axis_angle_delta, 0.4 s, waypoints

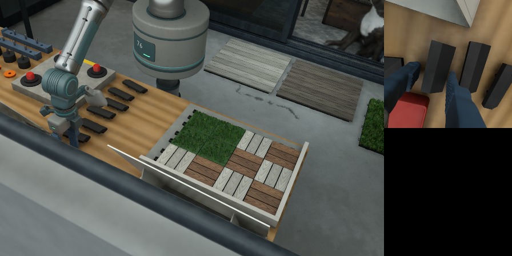R 695 289 19, -1 0 -100, -95 -30 1, 54. Base. Camera 1064 1111 919, -55 -48 -68, -71 70 8

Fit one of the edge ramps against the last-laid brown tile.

position: 0.1 0.0 -0.3
base: 0.0 0.0 0.0
